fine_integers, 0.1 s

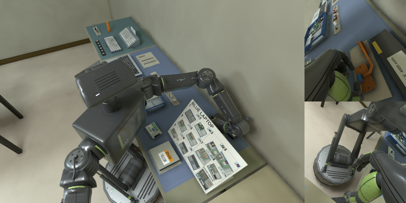R 352 -222 896, 0 0 -100, -91 41 0, 56, tips 15 11 124, 24 82 126, 6 83 125, -10 40 66, -22 39 60. L 448 347 837, 0 0 -100, 89 -46 0, 15, tips 17 -26 106, 17 -69 108, 6 -43 74, -10 -40 66, -21 -39 59. Base. Camera 383 -272 1737, -33 55 -77, 87 49 -2
35205,-22207,89634,17040,-26342,-14,5625,1494,1121,12441,2378,8224,12571,639,8269,12514,-1018,4015,6567,-2176,3900,5969,44846,34703,83707,26800,16334,-70,1548,1680,-2561,10623,1723,-6893,10780,626,-4326,7430,-1003,-3986,6572,-2100,-3874,5920,0,0,0

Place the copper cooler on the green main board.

35232,-22225,89621,17037,-26337,-7,5647,1486,1087,12442,2356,8291,12578,643,8268,12560,-1026,3976,6484,-2152,3893,5975,44784,34706,83306,26839,16277,-78,1556,1681,-2554,10624,1721,-6922,10695,627,-4348,7408,-1018,-3993,6620,-2063,-3876,5910,4,0,0
